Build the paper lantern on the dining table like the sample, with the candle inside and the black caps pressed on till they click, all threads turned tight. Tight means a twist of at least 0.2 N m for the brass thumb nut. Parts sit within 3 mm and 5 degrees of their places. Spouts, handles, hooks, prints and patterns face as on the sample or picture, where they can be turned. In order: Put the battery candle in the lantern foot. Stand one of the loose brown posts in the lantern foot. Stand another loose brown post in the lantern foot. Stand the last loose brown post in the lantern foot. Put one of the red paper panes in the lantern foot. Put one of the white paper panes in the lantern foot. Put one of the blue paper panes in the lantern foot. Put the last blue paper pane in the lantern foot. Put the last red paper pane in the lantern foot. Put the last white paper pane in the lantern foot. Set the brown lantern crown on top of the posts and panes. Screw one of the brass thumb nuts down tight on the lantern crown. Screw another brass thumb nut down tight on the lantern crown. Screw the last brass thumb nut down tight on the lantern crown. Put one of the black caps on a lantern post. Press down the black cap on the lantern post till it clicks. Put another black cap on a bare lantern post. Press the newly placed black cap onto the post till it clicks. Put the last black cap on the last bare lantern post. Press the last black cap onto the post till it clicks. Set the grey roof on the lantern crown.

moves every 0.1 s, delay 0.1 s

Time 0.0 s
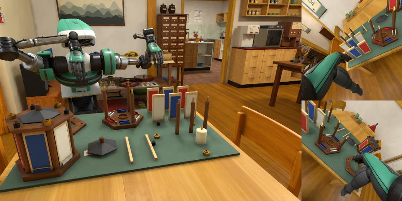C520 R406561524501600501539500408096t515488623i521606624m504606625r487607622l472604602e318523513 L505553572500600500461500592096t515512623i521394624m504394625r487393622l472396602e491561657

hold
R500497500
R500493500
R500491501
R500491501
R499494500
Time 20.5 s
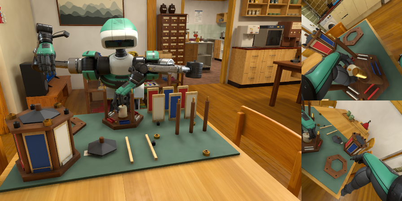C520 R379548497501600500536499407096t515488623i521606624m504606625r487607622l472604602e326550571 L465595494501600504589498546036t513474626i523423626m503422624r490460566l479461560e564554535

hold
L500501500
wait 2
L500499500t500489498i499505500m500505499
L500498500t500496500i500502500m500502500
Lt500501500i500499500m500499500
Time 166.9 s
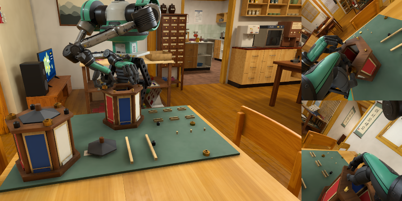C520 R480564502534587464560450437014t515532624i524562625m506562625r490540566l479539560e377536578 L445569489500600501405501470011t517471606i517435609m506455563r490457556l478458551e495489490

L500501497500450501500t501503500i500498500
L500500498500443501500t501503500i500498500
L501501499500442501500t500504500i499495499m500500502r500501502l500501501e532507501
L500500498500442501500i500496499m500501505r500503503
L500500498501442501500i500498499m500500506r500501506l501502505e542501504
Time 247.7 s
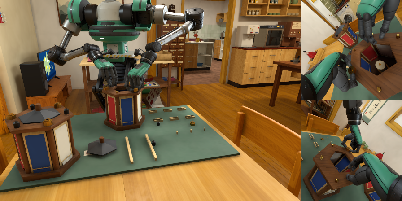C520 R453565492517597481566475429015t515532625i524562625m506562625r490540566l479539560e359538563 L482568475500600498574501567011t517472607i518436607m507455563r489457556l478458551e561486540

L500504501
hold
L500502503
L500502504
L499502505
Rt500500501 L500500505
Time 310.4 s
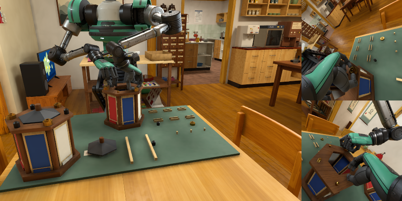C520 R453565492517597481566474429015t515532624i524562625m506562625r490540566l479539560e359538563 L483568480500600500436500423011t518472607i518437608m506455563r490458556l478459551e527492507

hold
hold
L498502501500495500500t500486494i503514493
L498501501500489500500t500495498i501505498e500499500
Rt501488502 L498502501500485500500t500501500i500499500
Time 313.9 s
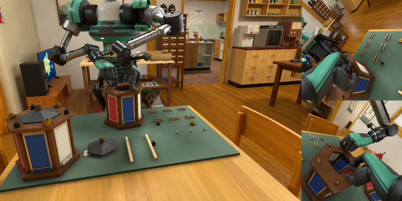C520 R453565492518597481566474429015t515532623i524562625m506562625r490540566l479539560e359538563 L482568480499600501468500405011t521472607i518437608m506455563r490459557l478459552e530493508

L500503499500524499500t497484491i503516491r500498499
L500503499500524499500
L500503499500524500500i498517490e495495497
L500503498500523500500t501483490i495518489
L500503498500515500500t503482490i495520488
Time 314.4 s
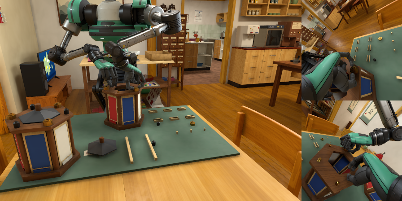C520 R453565492518597481566474429015t515532624i524562625m506562625r490540566l479539560e359538563 L482568481500600500432500427011t515471608i525436608m506455563r490457556l478458551e527492506

Rt500488503
Lt502482490
hold
Lt500486494i502515492
L498502500501499501500t499495498i500506498
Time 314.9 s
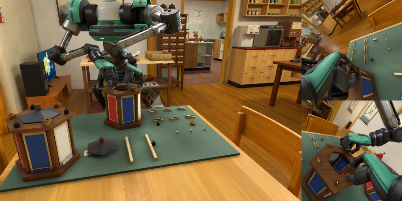C520 R453565492518597481566474429014t515532625i524562625m506562625r490540566l479539560e359538563 L483568481500600500425500433011t519472607i519436608m506455563r490457556l478458551e526491506

L498501501501496501500t499500500i500499500
L498502501501491501500t499502500
L499503500501484501500t499503500i500497500
L500503498500470500500t499503500i500497500
Rt500487502 L500501497500457500500t499505500i499494500m500501502r500501501l500501501
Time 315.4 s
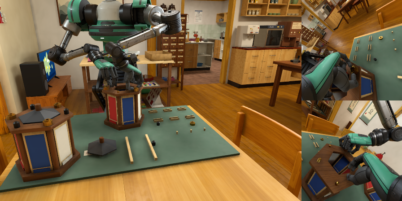C520 R453565492518597481566474429014t515533625i524562625m506562625r490540566l479539560e359538563 L482569481499600501439500421014t518474607i519434608m506455563r490457556l478458551e527492506

L501500498500451500500m500501505r500503503e515502508
L501500498500450501500t499502499i499497500m500500506r500502506l501502505
Rt500487501 L501500497500450501500m500500506l500501503
L501500497500453501500i499500500m500500506r500500503l501501506
Rt500486502 L501500498500470501500t500499500m500501505r500500502
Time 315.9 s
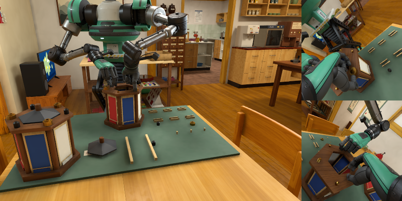C520 R453565492518597481566474429015t515532624i524562625m506562625r490540566l479539560e359538563 L482568480499600500523500403020t517478606i517429608m506456570r490460562l478460555e535494512

Lr500500502l501501504
L500501499500498500500t500499500r500500502
Rt500487502 Lm500500501r500500502
Lt500499500r500500502
Li501503500
L499500501500501500500i501505500
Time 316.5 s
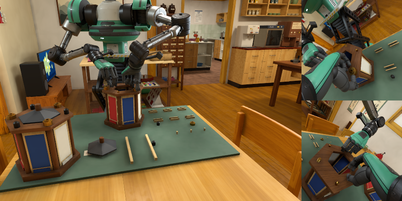C520 R453565492518597481566474429015t516532624i524562625m506562625r490540566l479539560e359538563 L482568480499600500541500409019t517477606i517429608m506456574r490460565l479461559e539494515

L498500502500502500500t499500500i501505500
Rt499488503 L498500501500502500500t499500500i500505500
L499501499501502500500t500499500i500505500
L500501499501503500500t500493498i500505498m500500499r500500499l500500499
L500501499500504500500t501484495i502511494m500500497r500500497l500500498e497497497
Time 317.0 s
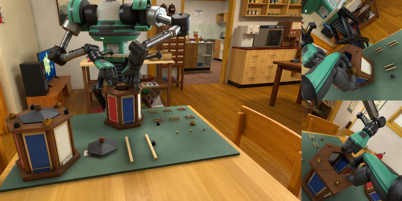C520 R453565492518597481566474429015t515532624i524562625m506562625r490540566l479539560e359538563 L482568480499600500539500408016t517478607i518436608m506456574r490460566l479461560e539494515

L501501498500507500500t502476490i504517488l501500497
L500501499500512500500t502475488i504518488m500500497r500500497
L500501499500518500500t503474487i505521487m500500497r500500497l501499497
L499501500500522500500t503474487i505522486m500500497
L499502500501524499500m500500497r500500497l500500498
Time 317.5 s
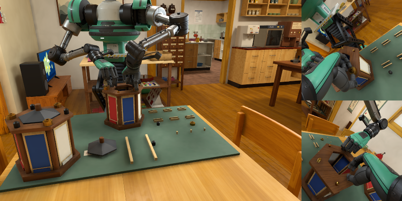C520 R453565492518597481566474429015t515532624i524562625m506562625r490540566l479539560e359538563 L482568480499600500522500402011t517474607i518438607m507456570r490460562l479461556e536494512

L499502500501525499500t503476486i505522486m500500497r500500497l500500498
L499502500500525500500t503477487i504521487m500500497l500500498
L499502500500525500500t503478488i504520488m500500497r500499498l500499498e490496493
L499502500500525500500t503479488i504519488m500500497
L499502500501524500500t503480489m500499498l500499499
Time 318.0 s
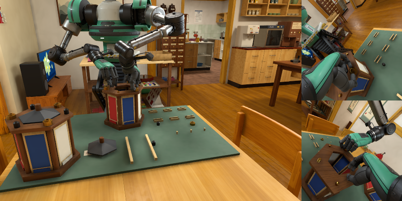C520 R453565492518597481566474429015t515532624i524562625m506562625r490540566l479539560e359538563 L482568480499600500478500402011t517473608i519437608m507456565r490460558l479460553e530493509

L499502500501524500500t502481489i503518489r499499499l500499499
L499502500500525500500t502482490m500499499
L499502500500525500500t501482490i504518490r499499499l500499499
L499502500500523500500
L498502499501515500500
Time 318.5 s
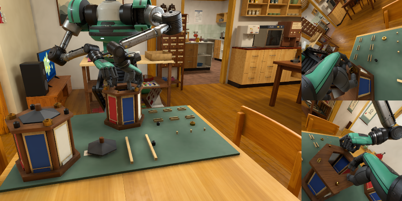C520 R453565492518597481566474429015t515532624i524562625m506562625r490540566l479539560e359538563 L483568481499600500439500421012t518473608i518437608m507455563r490458557l478459551e528492507

L498502499
Li504517490r500499499
Rt500488502
Lt500486494i503513493r500499500
L498502501500499500500t500495498i501505498r500500501
L498501501499496500500t500501500i500500501
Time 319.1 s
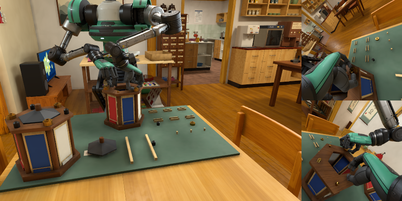C520 R453565492517597481566474429015t515532624i524562625m506562625r490540566l479539560e359538563 L483568481499600501429500429012t518473608i518437608m507455563r490457556l478458551e527492506

L498501501500491500500t500502500i499499500r500501500
L499502499500484500500t499503500i499498500e500500500
L500502497500470500500t499503500i499497500
Rt500488502 L500501497500458500500t499506501i499493500m500500502r500500501l500501501
L501501498500451500500t499502499m500501506r500501502
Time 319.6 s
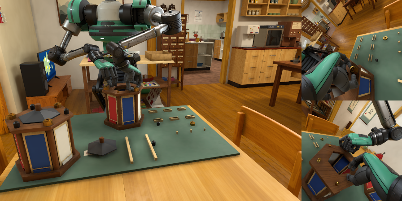C520 R453565492518597481566474429015t515532624i524562625m506562625r490540566l479539560e359538563 L482568481500600500450500413015t518476608i517435608m507455563r490458556l478458551e528492507

L501501498500450500500m500502507r500501506l501502505e521501513
L501500498500450501500m500501507r500501505l501501504
L501500497500453501500t500499499m500500505l501502504
L501500498500470501500i500500499m500500504r500500502l501501503
L501500498500489501500r500500502
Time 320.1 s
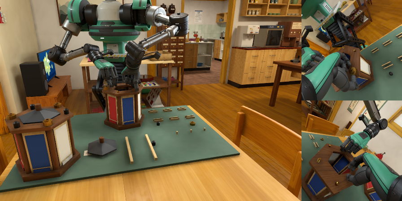C520 R453565492518597481566474429015t515532624i524562625m506562625r490540566l479539560e359538563 L482569480501600500536500407020t517478607i517429608m507457572r490460562l479461556e538494514

Lr500500502l500500502
L500501499500500500500r500500502
Lr500500502l500500501
Ll500500501
Lt500497500i500502500
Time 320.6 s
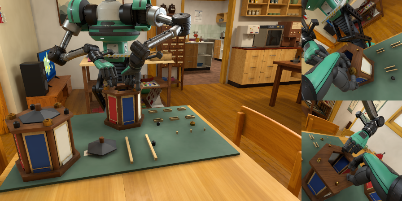C520 R453565492518597481566474429015t515532624i524562625m506562625r490540566l479539560e359538563 L482568480500600500546500411019t517477606i517429607m507457574r490460565l479461559e540494515

L499500500500501500500t500495500i501508500
L498500502t499500500i501505500
Rt499488502 L499500501500502500500i501505500
Lt500499499i499500500
L500501499500502500500t500495499i500503499m500500499r500500499l501499499
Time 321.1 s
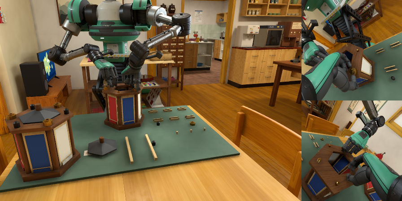C520 R453565492518597481566474429015t515532624i524562625m506562625r490540566l479539560e359538563 L482568480500600500544500410016t517478607i518436607m507457574r490460566l478461559e540494515

L500501498501503500500m500500498r500500498
L500501498501507500500t500495499i501503499l500499498
L500501499500512500500e493498494
L500501500500518500500t500496499i500503500m500500499r500500499l500500499
L499501500500522500500
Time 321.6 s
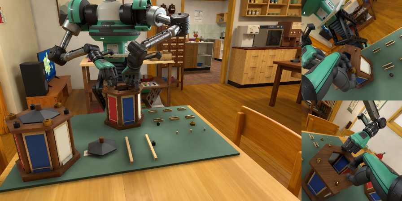C520 R453565492518597481566474429015t515532624i524562625m506562625r490540566l479539560e359538563 L482568480500600500532500405012t518474606i518438607m507457572r490460564l478460557e538494514

Rt499488503 L499501500500524500500i500503499
L499501501501524500500t499496498i501504498r500500499
L499502501501524500500t498496498i501505498m500499499l500500499
L499502500500524500500t498495497i501506497e489497493
L499502500500524500500
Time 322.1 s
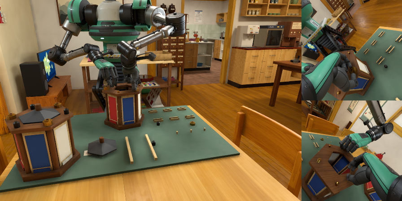C520 R453565492518597481566474429015t515532625i524562625m506562625r490540566l479539560e359538563 L482568480500600500490500401011t519473607i518437607m507456571r490460563l478460557e532494510

L499502500500524499500
L499502501500524500500t498494497i502508497m500500499r500499499
L498502500501524500500i502509496l501500499
L498502500501524500500t498493496m500500498r500499499
L499502500500524500500t498492496i501510495r500500499
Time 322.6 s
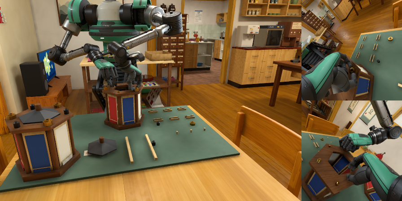C520 R453565492518597481566474429015t515532625i524562625m506562625r490540566l479539560e359538563 L483568481500600501449500414011t519472607i519437607m507456569r490459562l479460556e528493507

Rt500488501 L499502500500524500500e496495497
Rt500487501 L498502500500523500500t498491496i502511495r500500499l500499499
L498502500500515500500i502512494m500500499
Lt497490495i502513494r500500499
hold
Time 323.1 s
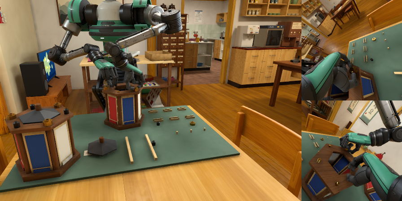C520 R453565492517597481566474429015t515531624i524562625m506562625r490540566l479539560e359538563 L483568481500600500423500436010t519472607i518436607m507456568r490459561l479459555e527491506

Lt498489494i503514493m500500499r500499499l500500499
Rt500489503 Lt498491496i502511495
L498501501501499500500t499497499i500504499r499500500
L498501501501496500500t500501500i499500500m500500501r500501501l500500501
Rt500489502 L498501501501491500500t500502500i500499500
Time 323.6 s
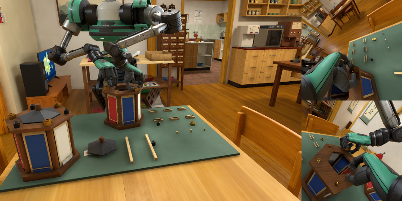C520 R453565492518597481566474429015t515532624i524562625m506562625r490540566l479539560e359538563 L483568481500600501424500435011t519472607i518436608m507456567r490458560l478459554e527491506

L498502500500484500500t500503500i500498500
Rt500489502 L499502498500471500500t499503500i499497500
L500501497500458500500t499504500i499494500m500500501r500500501
L501501497500451501500t498502500m500500503r500500502l501501502e514502508
L501500497500449501500m500500505r500501503l501502503
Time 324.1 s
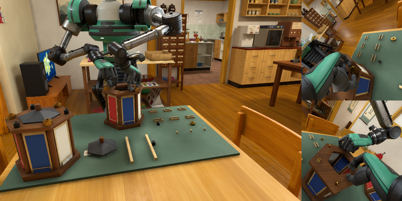C520 R453565492518597481566474429015t515532624i524562625m506562625r490540566l479539560e359538563 L482569481500600501466501406018t519477607i517431608m507456568r490459561l478459555e528494507

L501500497500449501500r500501503
L501501498500453501500m500500503l500500502
L501500498500470500500r500500502l500500502
Lt500500499m500500501
hold
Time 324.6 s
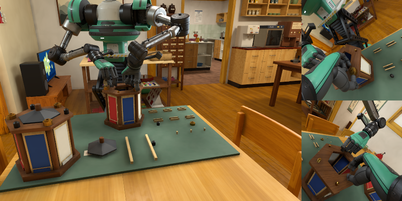C520 R453565492518597481566474429015t515532624i524562625m506562625r490540566l479539560e359538563 L482568480500600501538500407019t517477607i517429608m507456573r490460565l479461559e538494514

L500501499
Rt499488502 Li500503500
L499501501500503501500i501505500
L498500502500505501500
L499500501500504500500i501505500
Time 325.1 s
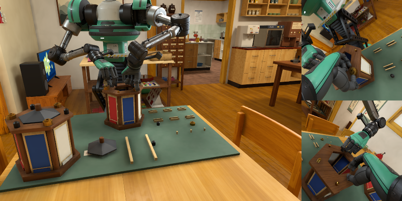C520 R453565492518597481566474429015t515532624i524562625m506562625r490540566l479539560e359538563 L482568481499600500535501406018t517478606i517433608m507456574r490460566l479461559e539494514

Li500505500
L500501499500502500500t500494499i501505498
L501501498500504500500t500485496i502511494m500500497r500500498l500499498
L501501498500508500500t502477491i504516489r500500497l501500497e495497495
L501501499501512500500t502476489i504518488m500500497l501500497
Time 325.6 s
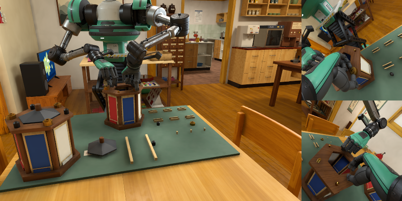C520 R453565492518597481566474429015t515532624i524562625m506562625r490540566l479539560e359538563 L482568480499600500529500404013t518475607i518438607m507456572r491460565l479461558e538495514

L500501500501518500500t502474487i505521486m500500497r500500497l501499498
L500502500500522500500i505522486m500500497r500500497l500500498
L500502500500524500500m500500497l500500498
L500502500500525500500i505522486m500500497r500500497l500500498
L500503500501525499500t500477487i505521486m500500497l500499498
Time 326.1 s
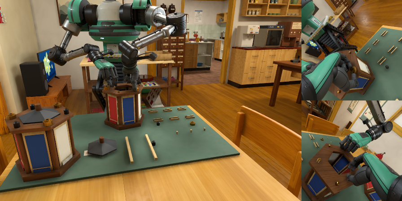C520 R453565492518597481566474429014t515532624i524562625m506562625r490540566l479539560e359538563 L482568480499600500494500400011t520473608i518437608m507456567r491460560l479461555e533494510

L500503500501524499500t498479488i504520487m500500497r499499497l500499498e489497493
L500503500500525500500t498480489i504519488m500500497l500499498
L500503499500525500500t497481490i504518489m500499498
L500503499500525500500t496482490r500499499l500499499
Rt499487503 L501503498500524500500t496483491i504517490l500499499
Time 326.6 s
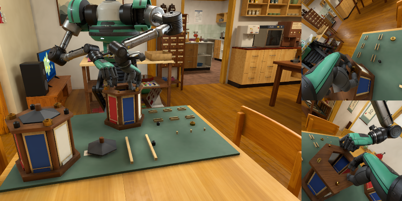C520 R453565492518597481566474429014t515533624i524562625m506562625r490540566l479539560e359538563 L482568481499600501452500412011t522472607i518437608m507455563r490459557l478459552e528493507

L501503498500518500500t496485492r500498499
L501503498500512500500
L501503498500510500500
Rt499486502 L501503498501510500500t495486493
L501503498501509499500
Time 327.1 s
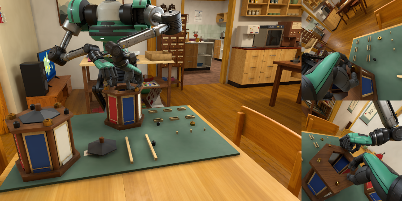C520 R453565492518597481566474429014t515533624i524562625m506562625r490540566l479539560e359538563 L482568481499600501431500427010t521472607i518437608m507455563r490457556l478458551e527492507

R500501498500500500500t499485502 L500501498500500500500
hold
hold
R500503500
Rt499493501
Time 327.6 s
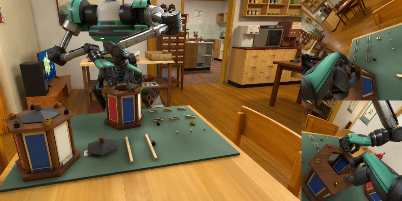C520 R453564491518597481566474429020t515527625i524562625m506562625r490540566l479539560e359538563 L482568481499600501431500428010t520471607i518437608m507455563r490457556l478458551e527492507

Rt499494501 Lt497488494i503516491
Rt499495501 L501501499t498494497i502508496
Rt499496500 Lt500501500i500500501
Rt499497500 Li500499500
Rt499498500 Lt500502500i500498500
Rt499499500 Lt500503500i500497500
Rt499500500 L500500500t499505500i499495500
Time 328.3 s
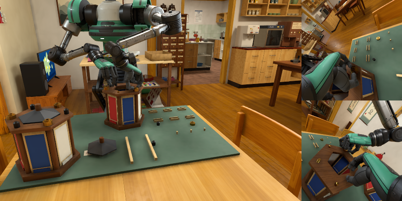C520 R453564492518597481566474429020t515527625i524562625m506562625r490540566l479539560e359538563 L482568481499600501430500428012t520472607i518436608m507455563r490457556l478458551e527492507

Rt500501500 Lt498508500i499491499m500501505r500500503l500502504
Lt497505500m500500506r500501504l500501503
Rt500502500 L500500499m500500506r500502507l501502506
Rt500502499 Li500499500m500500506r500501504l500500503
Rt500503499 Lt499499500r500499503l500500503
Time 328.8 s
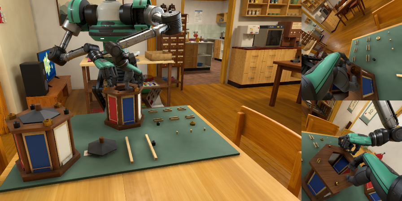C520 R453565492518597481566474429019t515528625i524562625m506562625r490540566l479539560e359538563 L482568481499600501430500428024t518480607i517427607m507455569r490459560l478460555e527492507

Lm499501504r500500502l500500502
Lr500500502
Rt500501500
Lr500501501l501500501
Lr500501501
Lr500501501
Ll500501501
hold
L500499501
hold
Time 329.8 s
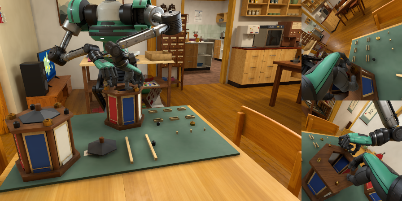C520 R453565492518597481566474429015t515532624i524562625m506562625r490540566l479539560e359538563 L482568481499600501430500428022t517479607i517427608m506457574r490460566l479461560e527492507

hold
hold
R500495500t500500501 L500496500
R500490500 L500490500e500491498
R500486500 L499485500e501485498
R500486501 L500483500e502486499
